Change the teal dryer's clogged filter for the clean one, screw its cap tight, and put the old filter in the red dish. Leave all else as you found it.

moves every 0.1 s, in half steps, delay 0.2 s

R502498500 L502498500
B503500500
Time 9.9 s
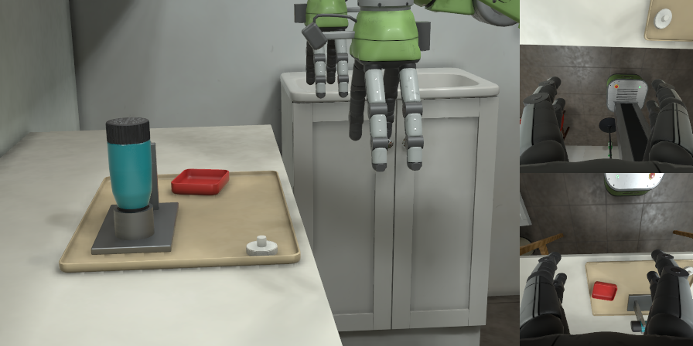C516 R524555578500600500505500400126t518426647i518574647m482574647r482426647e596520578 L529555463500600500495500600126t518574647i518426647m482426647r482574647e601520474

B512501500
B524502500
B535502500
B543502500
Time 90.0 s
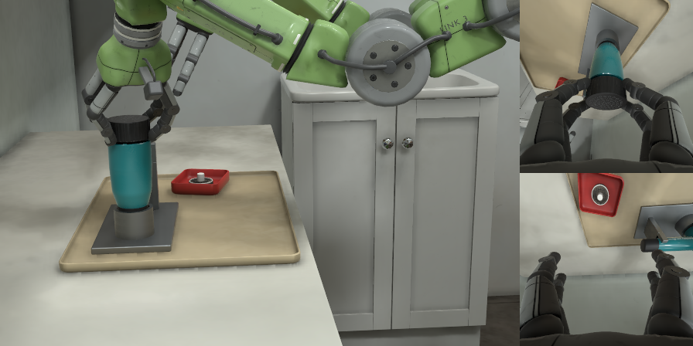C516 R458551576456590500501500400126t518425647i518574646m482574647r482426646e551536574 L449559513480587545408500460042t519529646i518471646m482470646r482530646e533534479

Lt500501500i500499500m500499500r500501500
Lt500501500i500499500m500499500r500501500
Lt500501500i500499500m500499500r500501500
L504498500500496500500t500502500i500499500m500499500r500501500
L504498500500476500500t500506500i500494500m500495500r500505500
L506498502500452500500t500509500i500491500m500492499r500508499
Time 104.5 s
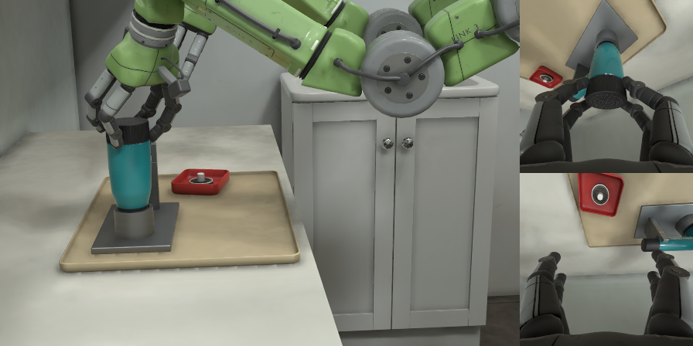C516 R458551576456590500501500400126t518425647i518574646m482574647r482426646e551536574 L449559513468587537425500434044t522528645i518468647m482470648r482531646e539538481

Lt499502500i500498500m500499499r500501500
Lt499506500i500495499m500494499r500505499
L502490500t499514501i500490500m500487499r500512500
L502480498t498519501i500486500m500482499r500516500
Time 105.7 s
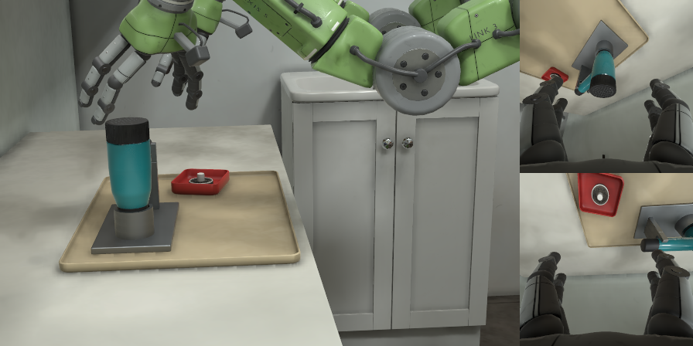C516 R458551576456590499501500400126t518425647i518574646m482574647r482426646e551536574 L459547498467586538424500435126t519573647i518426647m482426647r482574647e543537474

L536494441
L523496463
L513498482
hold
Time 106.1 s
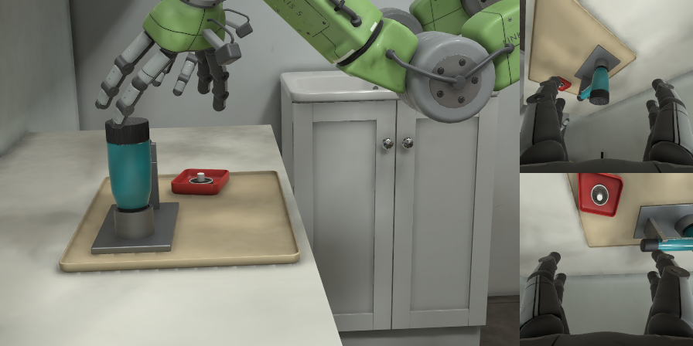C516 R459551576456590500501500400126t518425647i518574646m482574647r482426646e551536574 L466545485467586539424500435126t519574647i518426647m482426647r482574647e548537469

hold
hold
hold
L502498500
L502500502
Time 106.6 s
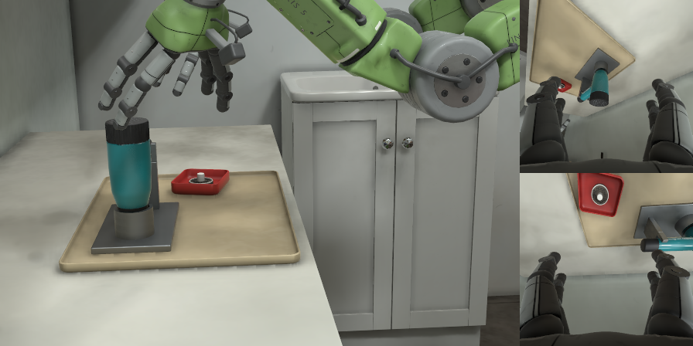C516 R458551576456590500501500400126t518425647i518574646m482574647r482426646e551536574 L467546484468587538424500435126t519574647i518426647m482426647r482574647e548537469

hold
L500500500
hold
hold
hold
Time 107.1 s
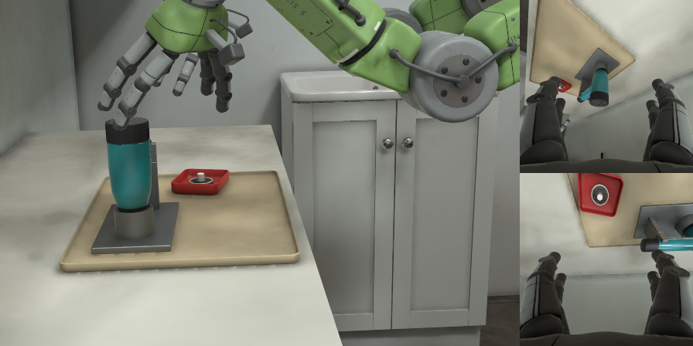C516 R458551576456590500501500400126t518425647i518574646m482574647r482426646e551536574 L466546485468587538424500435126t519574647i518426647m482426647r482574647e548537469

hold
hold
hold
hold
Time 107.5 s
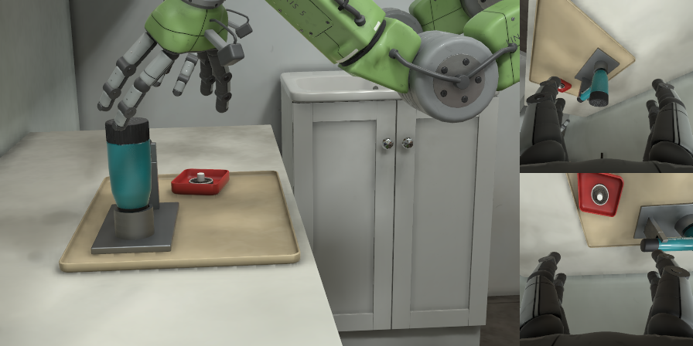C516 R458551576456590500501500400126t518425647i518574646m482574647r482426646e551536574 L466546485468587538424500435126t519574647i518426647m482426647r482574647e548537469

hold
hold
hold
hold
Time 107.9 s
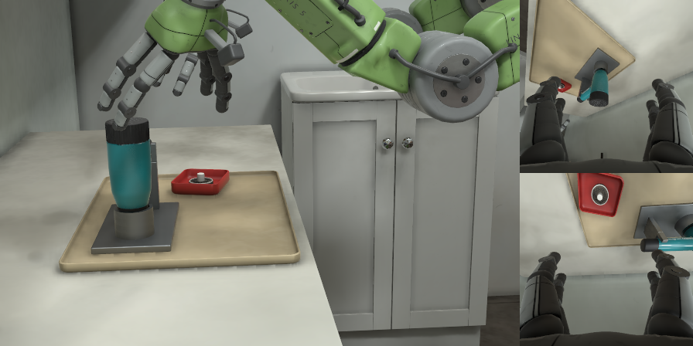C516 R458551576456590500501500400126t518425647i518574646m482574647r482426646e551536574 L466546485468587538424500435126t519574647i518426647m482426647r482574647e548537469

done
